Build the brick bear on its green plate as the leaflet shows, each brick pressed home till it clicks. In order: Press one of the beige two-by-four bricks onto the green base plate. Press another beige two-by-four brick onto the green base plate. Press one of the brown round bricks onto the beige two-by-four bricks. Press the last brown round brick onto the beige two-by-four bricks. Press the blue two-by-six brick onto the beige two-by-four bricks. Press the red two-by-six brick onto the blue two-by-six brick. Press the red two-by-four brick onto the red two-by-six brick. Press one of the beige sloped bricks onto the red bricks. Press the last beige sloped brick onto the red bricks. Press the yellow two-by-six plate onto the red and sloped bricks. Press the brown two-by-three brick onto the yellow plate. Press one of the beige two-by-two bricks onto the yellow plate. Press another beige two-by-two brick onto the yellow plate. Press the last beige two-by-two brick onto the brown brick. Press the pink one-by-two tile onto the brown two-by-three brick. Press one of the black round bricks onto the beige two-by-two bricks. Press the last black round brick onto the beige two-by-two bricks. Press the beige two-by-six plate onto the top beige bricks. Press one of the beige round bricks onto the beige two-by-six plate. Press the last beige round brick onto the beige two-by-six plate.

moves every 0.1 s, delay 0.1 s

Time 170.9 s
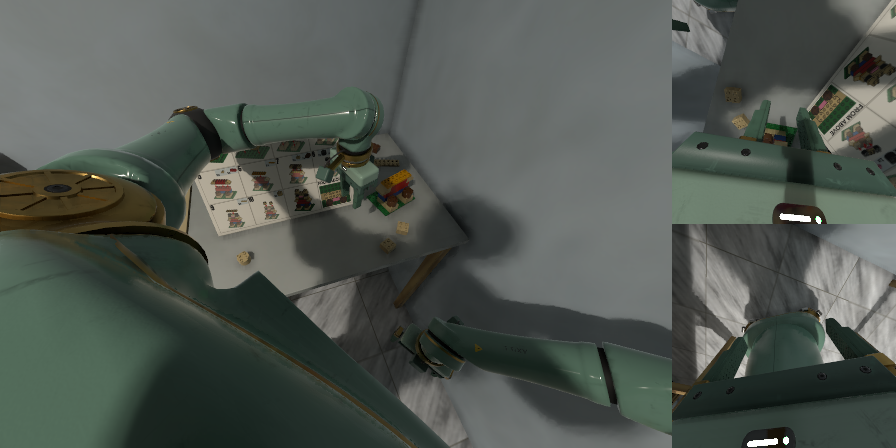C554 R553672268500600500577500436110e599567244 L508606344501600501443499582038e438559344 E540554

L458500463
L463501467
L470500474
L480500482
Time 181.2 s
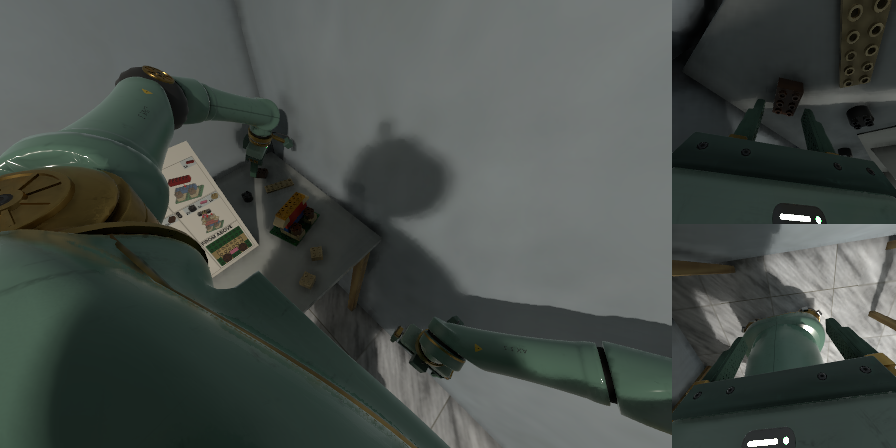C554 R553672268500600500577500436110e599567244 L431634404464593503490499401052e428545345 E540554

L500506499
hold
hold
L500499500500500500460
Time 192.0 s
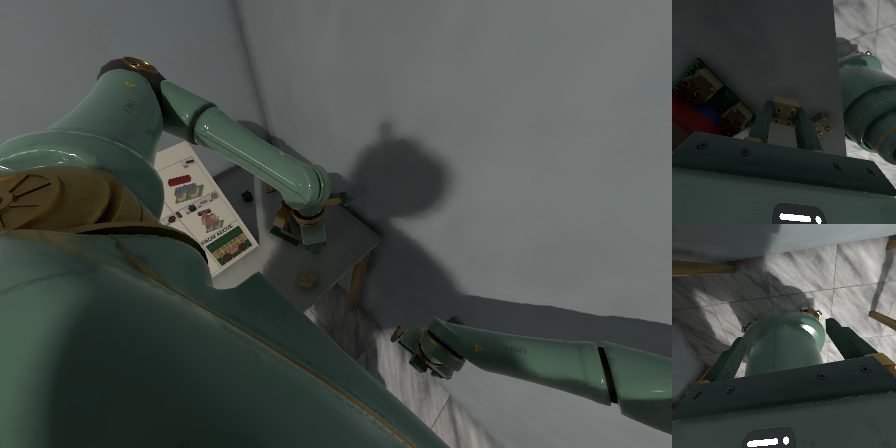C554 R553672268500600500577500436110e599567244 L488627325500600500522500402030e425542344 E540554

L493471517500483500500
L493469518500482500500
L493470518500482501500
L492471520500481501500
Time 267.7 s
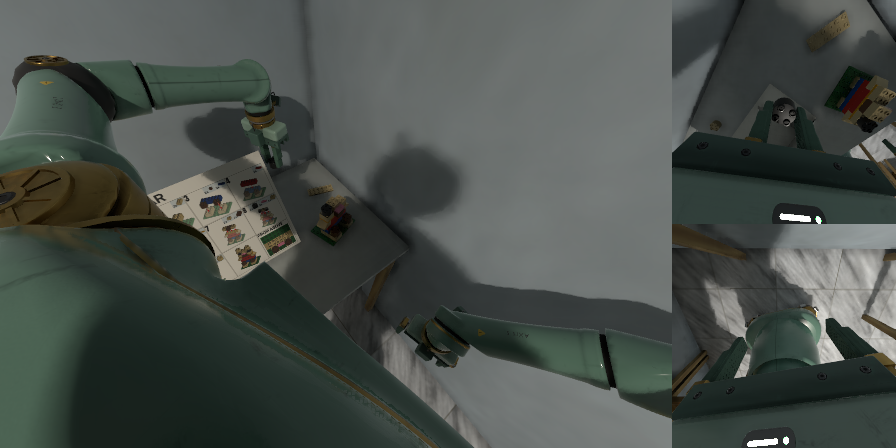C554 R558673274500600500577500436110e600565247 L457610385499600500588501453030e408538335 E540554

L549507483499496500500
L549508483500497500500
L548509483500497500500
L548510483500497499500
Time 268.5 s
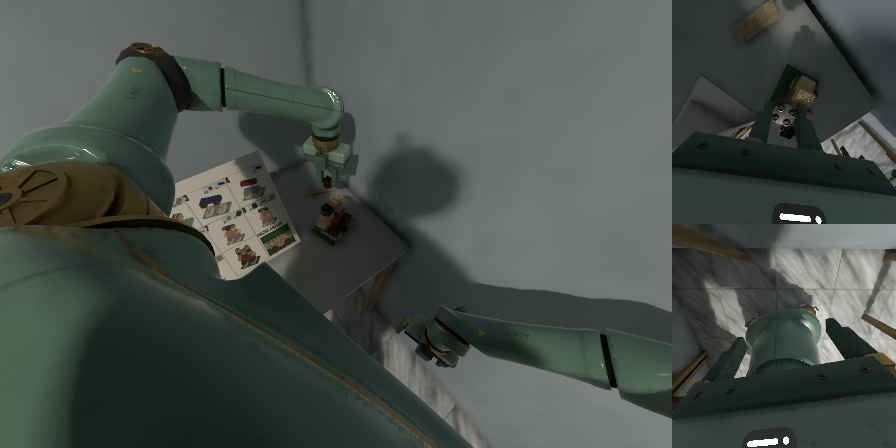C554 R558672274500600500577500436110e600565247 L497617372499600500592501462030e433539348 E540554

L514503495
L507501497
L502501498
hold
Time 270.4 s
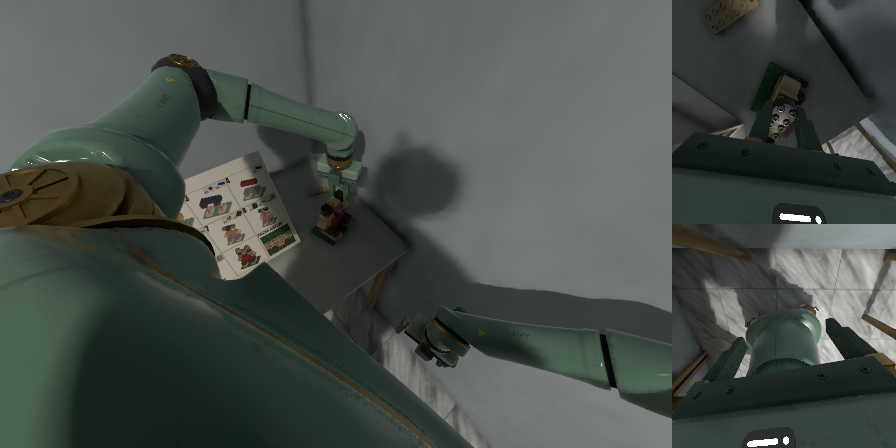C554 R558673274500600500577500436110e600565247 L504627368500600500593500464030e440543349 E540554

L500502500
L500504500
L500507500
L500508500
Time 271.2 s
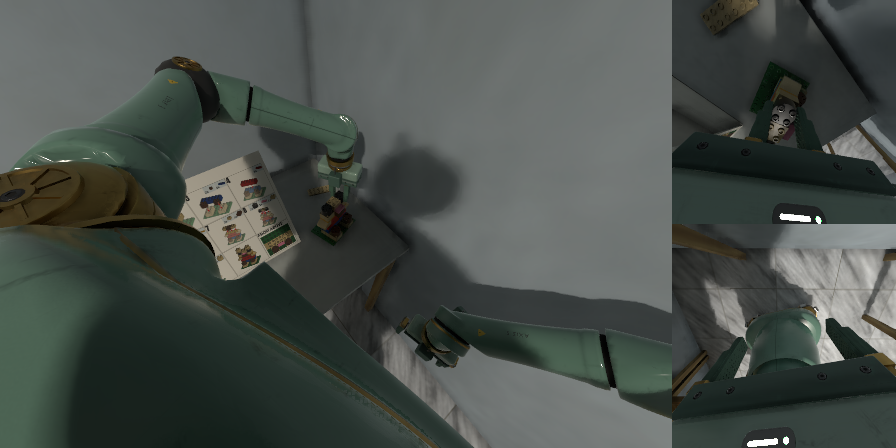C554 R558673274500600500577500436110e600565247 L504629369500600500593500463030e441543349 E540554

hold
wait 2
L500500499500500500514
L500500500500500500509
hold
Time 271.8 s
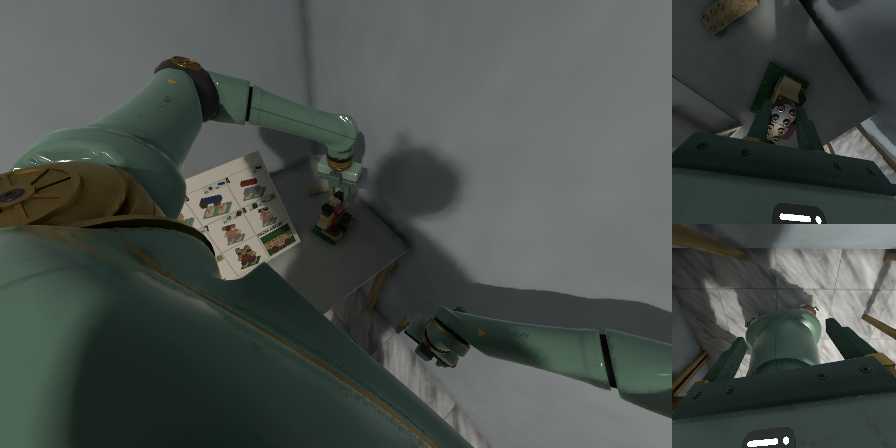C554 R558673274500600500577500436110e600565247 L504629369500600500593500463045e441543349 E540554

hold
hold
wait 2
L499487499
L498477501500501500512
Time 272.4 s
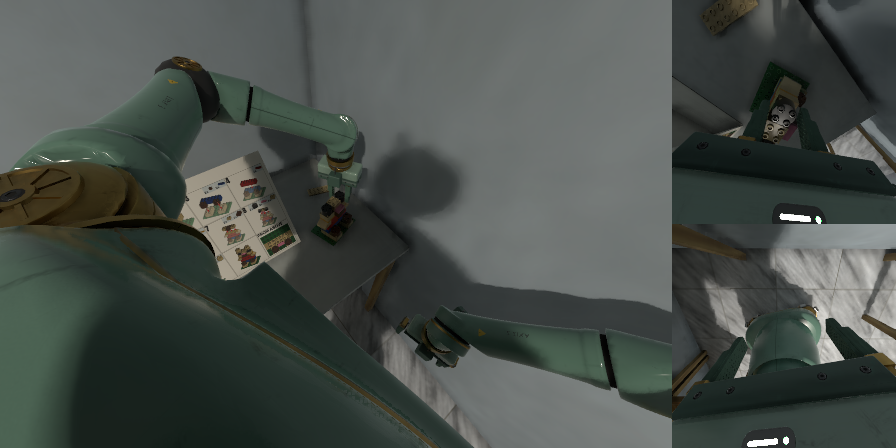C554 R558673274500600500577500436110e600565247 L504628369500600500593500463039e441543349 E540554

L494478511500506499500
L489486521500511499500
L485492529501515499500
L483495533501517499500
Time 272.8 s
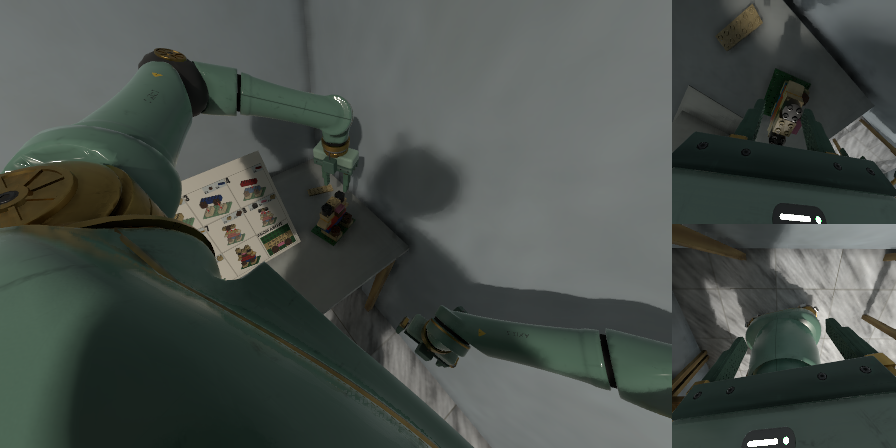C554 R558673274500600500577500436110e600565247 L501621373501600500590499456051e437541349 E540554

L483503533501518499500
L484512531501518499500
L486521528502519499500
L488527524502518498500
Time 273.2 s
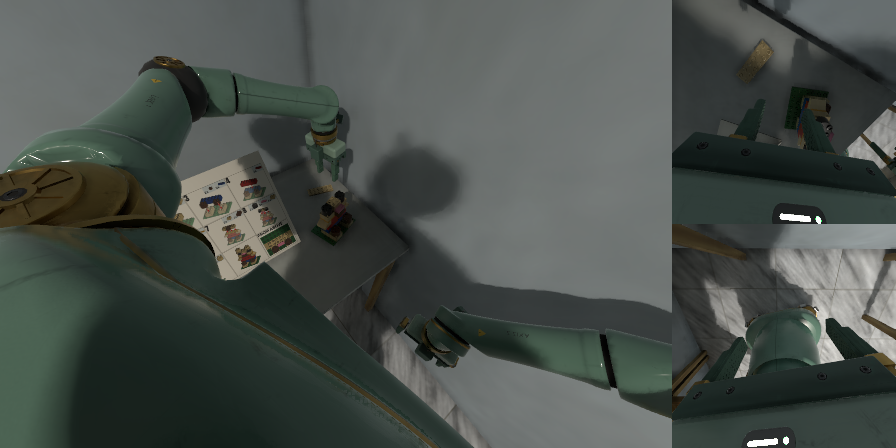C554 R558673274500600500577500436110e600565247 L494623388503600501574498432051e436543348 E540554

L489530521502518498500
L490532519502518499500e512516500
L491533518503518499500e514518500
L492532517503518499500e516520499
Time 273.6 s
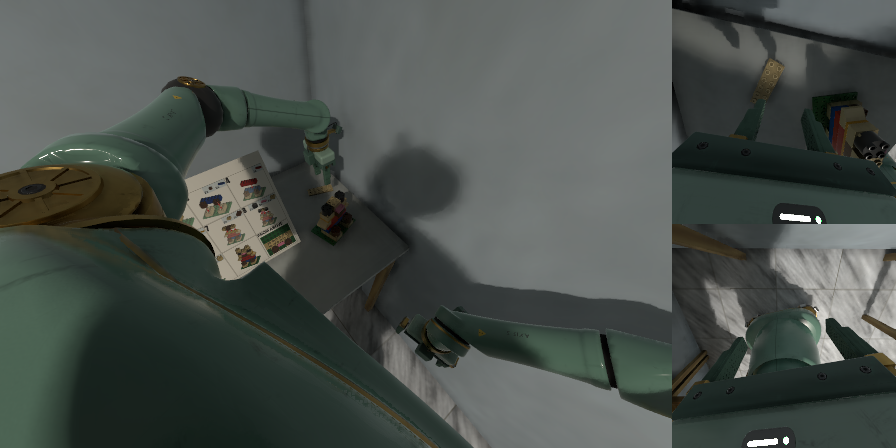C554 R558672274500600500577500436110e600565247 L490634396505600501556498417051e440550348 E540554

L493528515502515499500
L494523512502512499500
L496516508502508499500
L498510505502506499500
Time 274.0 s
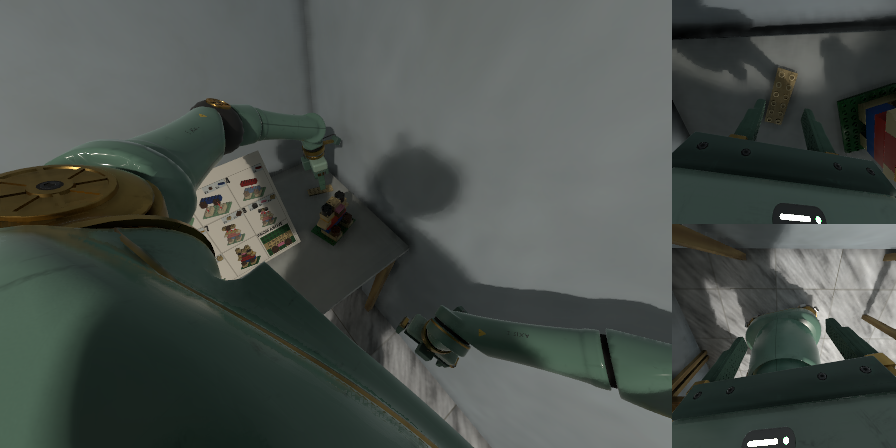C554 R558672274500600500577500436110e600565247 L486646402507600502537499407051e447558347 E540554

L499505502501503500500
L499502501
hold
hold
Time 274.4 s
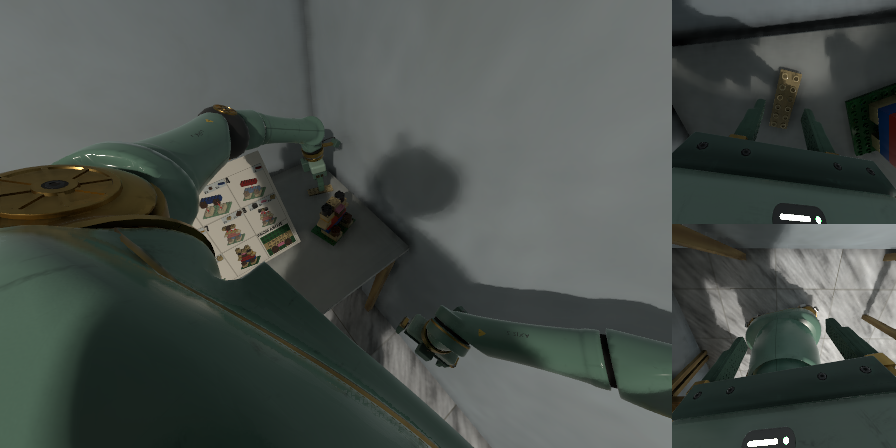C554 R558672274500600500577500436110e600565247 L485649404508600502531500405051e449560347 E540554

hold
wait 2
L501510499
L501519499
L501518499
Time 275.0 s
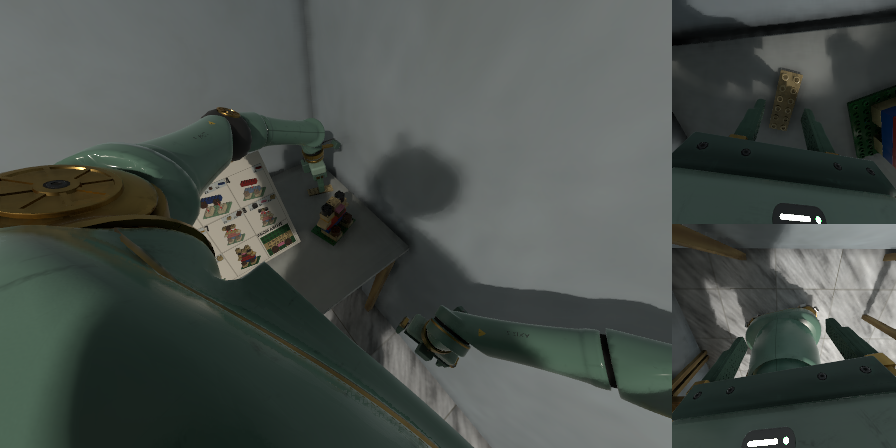C554 R558672274500600500577500436110e600565247 L486652404508600502532500405051e450561347 E540554

L500510500
L499506500
L500505500
hold
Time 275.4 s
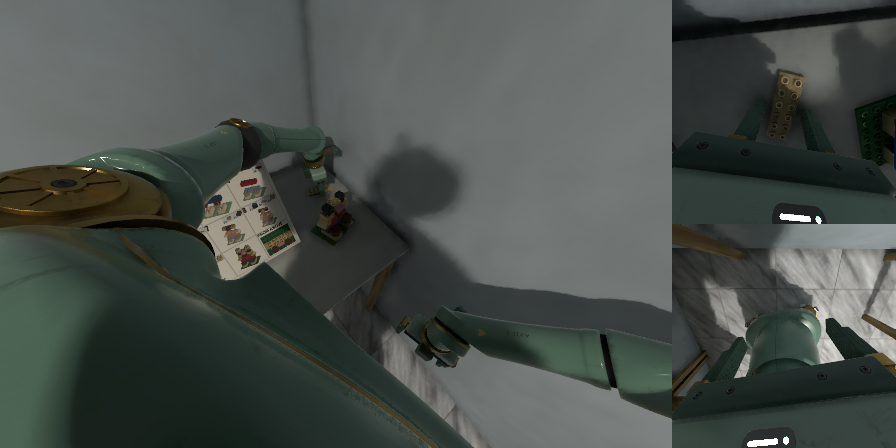C554 R558672274500600500577500436110e600565247 L486656404508600502532500405051e454566345 E540554

hold
hold
L499499499500500500460
L500499500500500500460
L500499500500500500460
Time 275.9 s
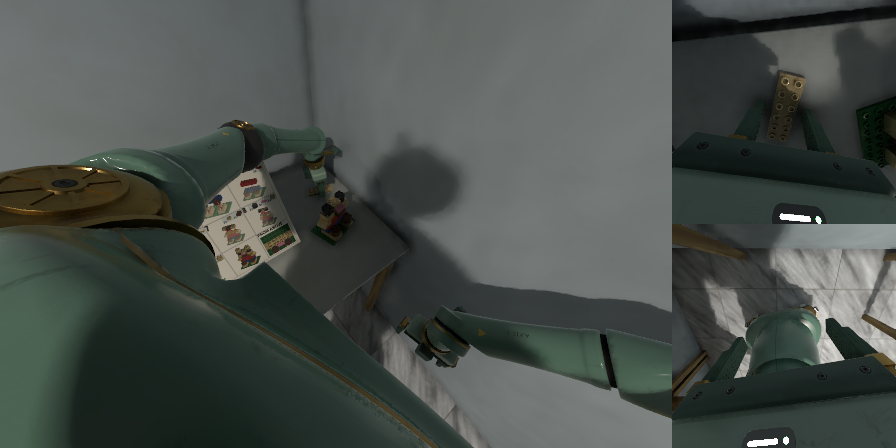C554 R558672274500600500577500436110e600565247 L486657404508600503532500405051e455566345 E540554

L500500500500500500490
L500500499500500500490
L500500499500500500490
hold
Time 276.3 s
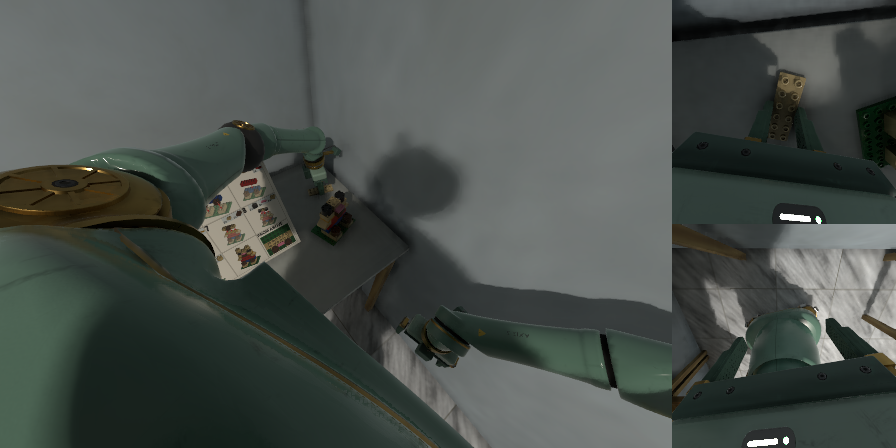C554 R558672274500600500577500436110e600565247 L486657404508600503532500405031e455566345 E540554

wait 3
L500485500
L500470499
L502463492500496500500
L505463483500491499500e468469506
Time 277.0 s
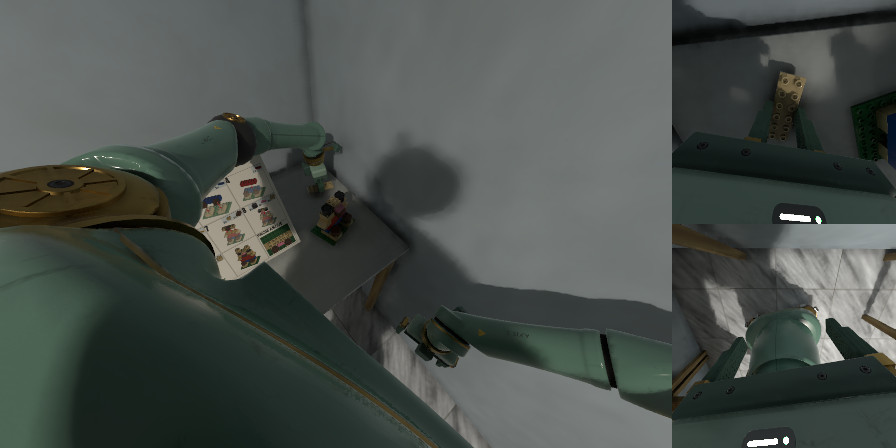C554 R558672274500600500577500436110e600565247 L486651404508600503532500405031e450562346 E540554

L507461477500487500500
L507458474499485500500
L508457473499485500500
L508458471499485500500
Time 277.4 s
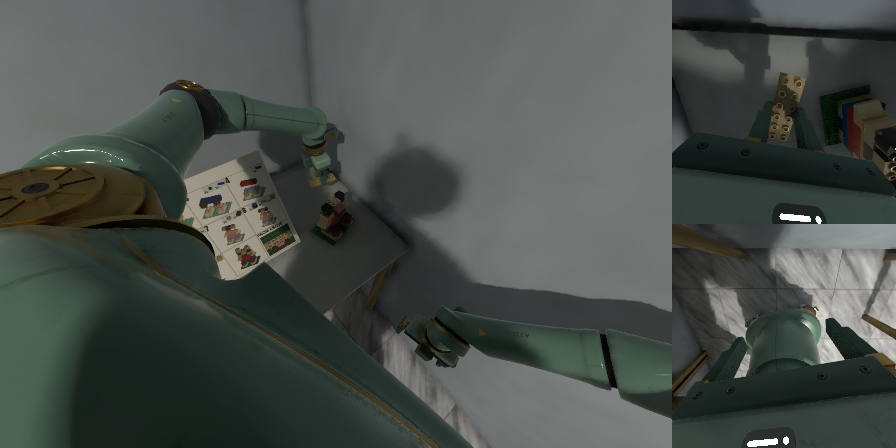C554 R558672274500600500577500436110e600565247 L488637397507600505544501410031e437549348 E540554

L510462467499485500500
L512468463498484500500
L513481458499485500500
L514494456499485500500
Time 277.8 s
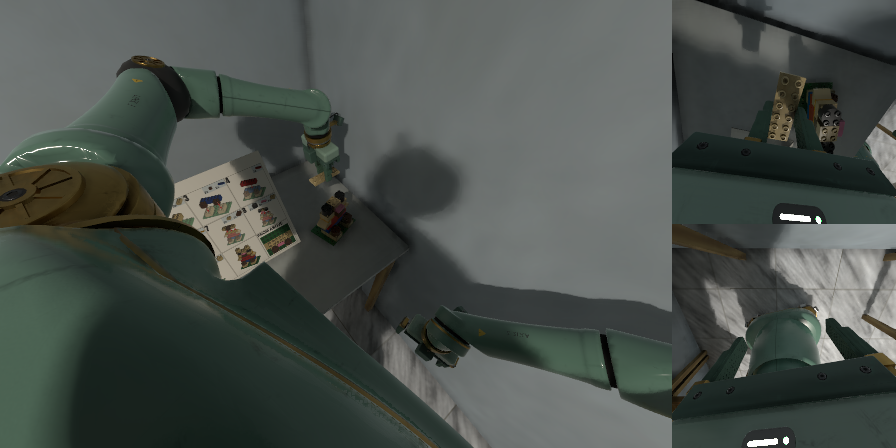C554 R558672274500600500577500436110e600565247 L493619382506600506565501424031e429541346 E540554

L513502460499487500500
L511505468499490500500
L507505478499493500500e505498502
L504504485499496500500
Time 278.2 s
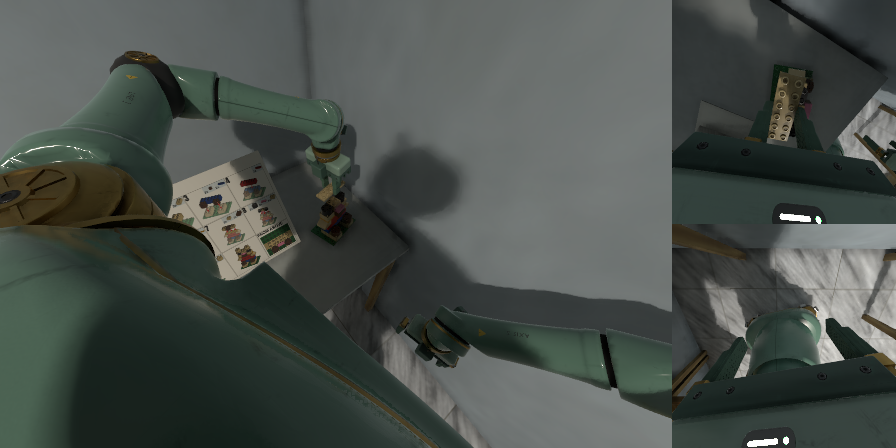C554 R558672274500600500577500436110e600565247 L498619367505600507578501437031e429541346 E540554

L502502492500498500500
L501501496500499500500
hold
hold
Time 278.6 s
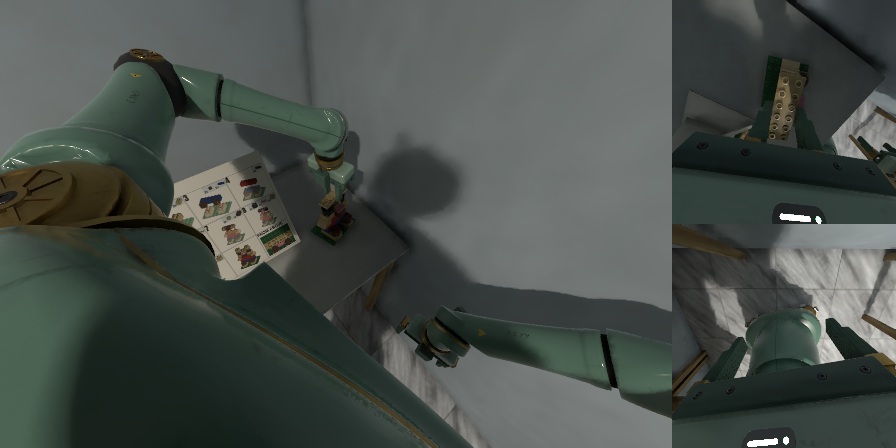C554 R558672274500600500577500436110e600565247 L499620363504600507580501441031e430540347 E540554

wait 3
L500504499
L499507499
L499507500
L500505500
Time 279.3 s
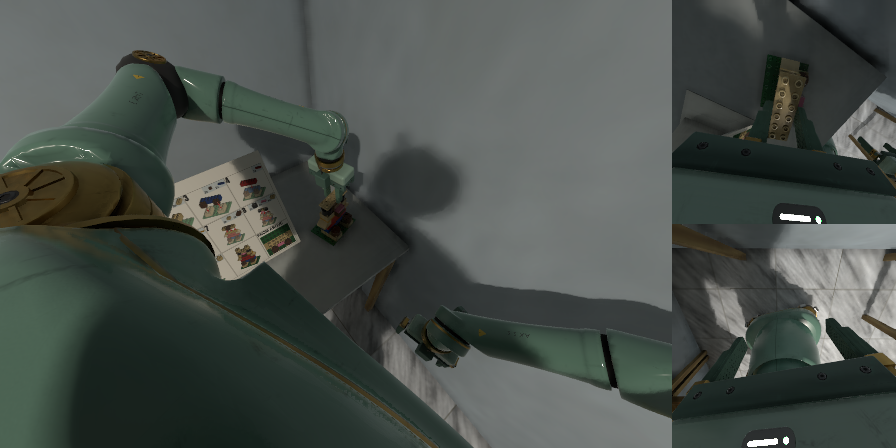C554 R558672274500600500577500436110e600565247 L499622362504600507581500441031e430541347 E540554

L500503500
L500502499
L500502499
L500502499
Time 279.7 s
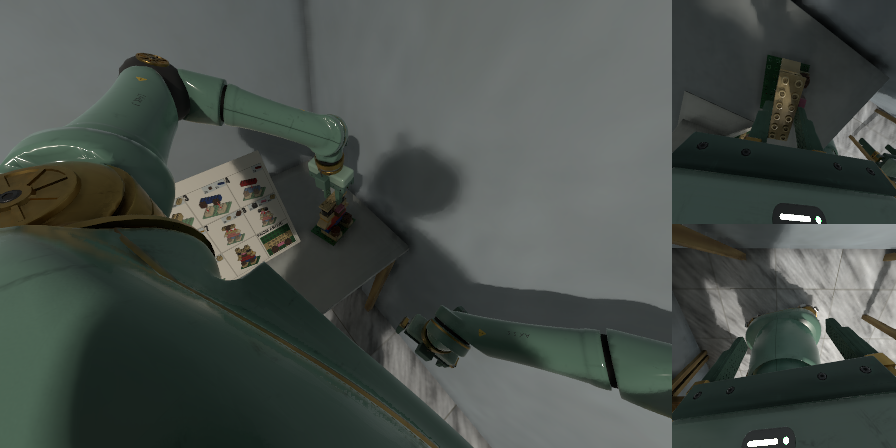C554 R558672274500600500577500436110e600565247 L499623362505600507581500441031e431542347 E540554

L500505500500500500500
L500509500
L500513500
L500517500
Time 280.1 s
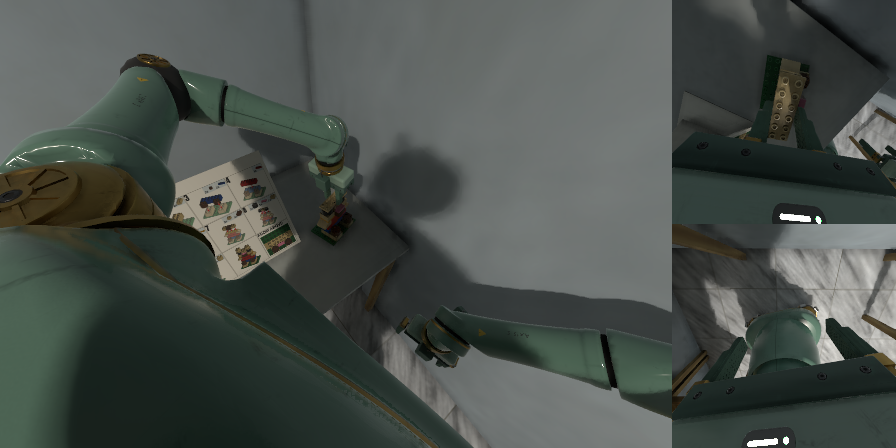C554 R558672274500600500577500436110e600565248 L499624363505600507581500441031e431542347 E540554

L500519500
hold
L499511500
R500500501 L501501502500500500500
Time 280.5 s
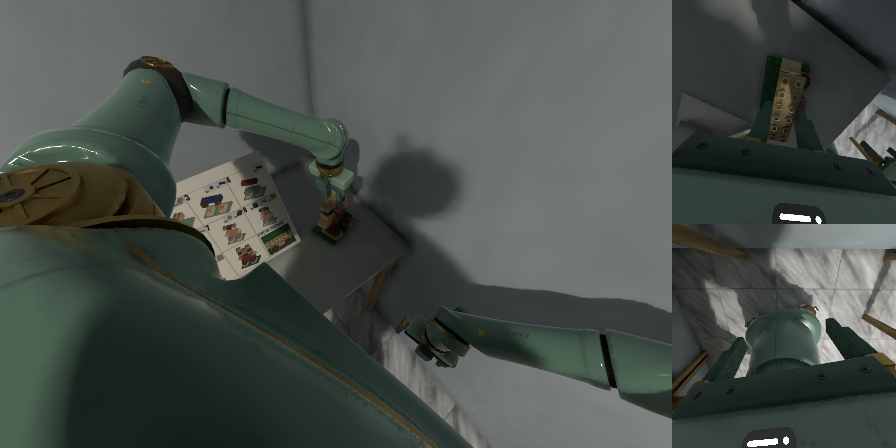C554 R558672274500600500577500436110e600565248 L500625363505600508581501441031e431542348 E540554

hold
hold
hold
L499501499
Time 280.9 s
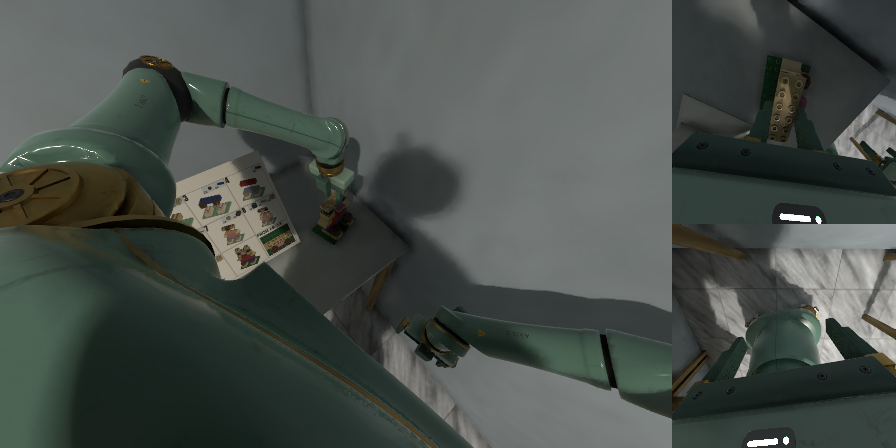C554 R557672274500600500577500436110e600565247 L500625363505600508581501441031e431542347 E540554

L499501499500500500515
L499501499500500500507
hold
hold
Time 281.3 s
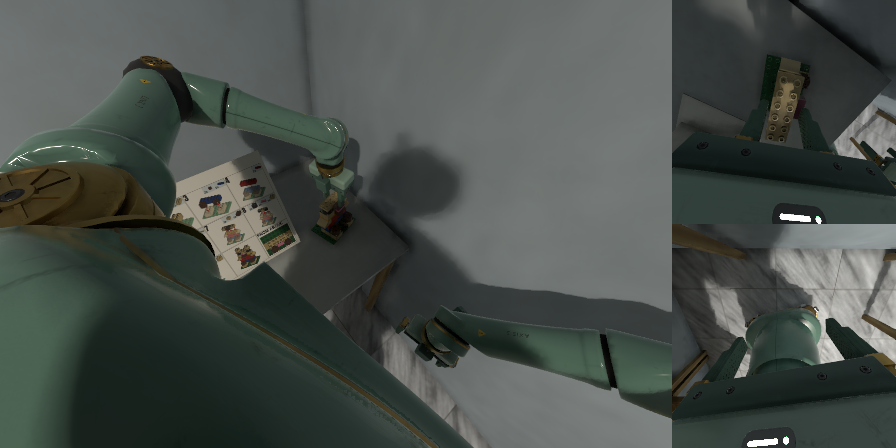C554 R557672274500600500577500436110e600565247 L500625363505600508581501441038e431542347 E540554

L500498500499500501500
L500491499495500503500
L500485499492500505500
L500489500494500504500
